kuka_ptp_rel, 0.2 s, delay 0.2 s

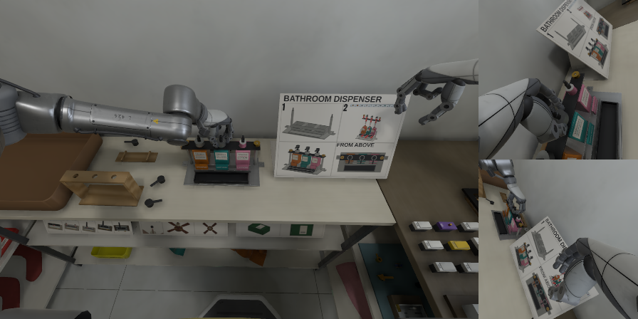R joints 100 104 -101 123 105 -42 0, 549 -415 327, 0 0 -100, 82 57 0, 36, tips 14 24 134, 26 77 136, 7 77 135, -11 43 71. L joints 73 52 -90 112 47 -41 50, 637 74 128, 0 1 -100, -71 70 0, 24, tips 15 -31 133, 26 -71 135, 5 -71 134, -11 -47 60. Torso joints 784. Base. Head 1 51. Camera 132 1 653, 63 1 -78, 2 -100 0

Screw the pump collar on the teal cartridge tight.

R: PTP_REL {A1 1.25, A2 0.09, A3 -1.62, A4 0.32, A5 -0.37, A6 0.41, A7 0.20}
R: GRIP(36.6)
L: PTP_REL {A1 1.73, A2 -0.26, A3 -2.39, A4 -0.44, A5 2.39, A6 2.30, A7 -2.78}
L: GRIP(8.0)
L: SET_thumb({thumb_x -0.9, thumb_y -0.4, thumb_z -0.1})
L: SET_index({index_x 0.0, index_y 1.6, index_z -0.8})
L: SET_middle({middle_x 0.0, middle_y -0.9, middle_z -0.1})
SET_torso({t1 2.2})
